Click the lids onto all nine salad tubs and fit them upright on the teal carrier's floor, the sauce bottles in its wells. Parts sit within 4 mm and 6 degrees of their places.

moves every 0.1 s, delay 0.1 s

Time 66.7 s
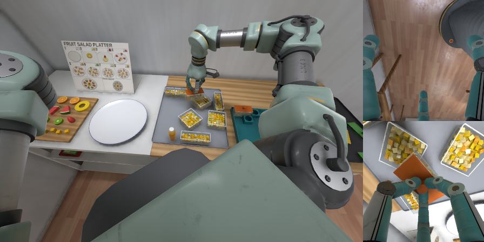C556 R522611376500600502415501448009t500487646i509505645m487507646e583540343 L383581242500600500586500551142t500582647i571459647m429459647e426538293 E469554

R512497494500502500500
R505498497
hold
hold
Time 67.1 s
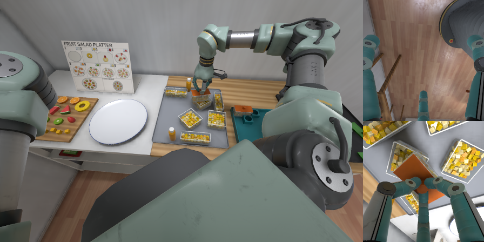C556 R528610374500600502413501451009t500487646i509505645m487507646e589541340 L383581242500600500586500551142t500582647i571459647m429459647e426539293 E469554

R500498498
B499499500
B495495500
B486486500
B475476501
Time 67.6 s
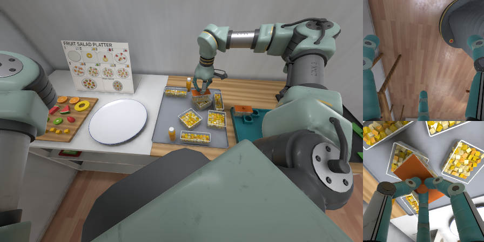C556 R529610374501600502413502451009t500487646i509505645m487507646e593541339 L383582242500600500586500551142t500582647i571459647m429459647e429538292 E469554

B466467501
B460461501
B456457500
B456457501
